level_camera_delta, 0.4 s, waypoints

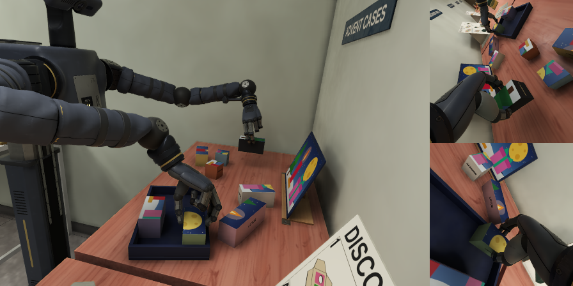R -23 354 515, 2 96 -29, 100 0 7, 46, tips 15 15 125, 24 76 125, 6 76 126, -10 43 56, -22 42 51. L 170 292 1003, 29 95 -6, 19 0 98, 46, tips 15 -15 125, 24 -76 125, 7 -76 125, -10 -40 58, -21 -40 52. Base. Camera 418, 2 31 95, 100 -7 0

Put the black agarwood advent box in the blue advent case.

R500500500500500500485t500503500i500499500m500498500r500500500l501499501 L486499485500499500486t500488499i499505499m500506499r500498499l500499499 B500500500
